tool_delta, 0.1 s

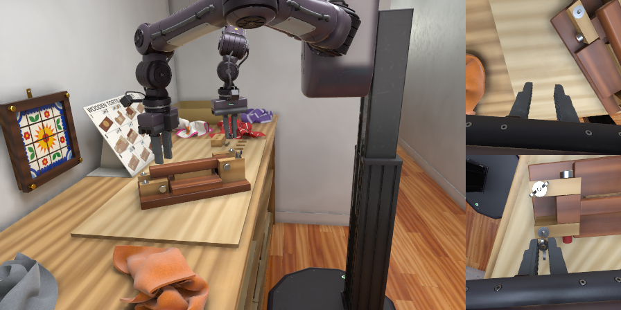R -19 289 1061, 0 100 0, -95 0 -31, 13. L -190 270 800, 0 100 0, 38 -1 92, 31. Base. Camera 1279, -1 32 95, 100 4 0

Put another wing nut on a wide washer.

R500501500500500500488 L500500500 B500500500
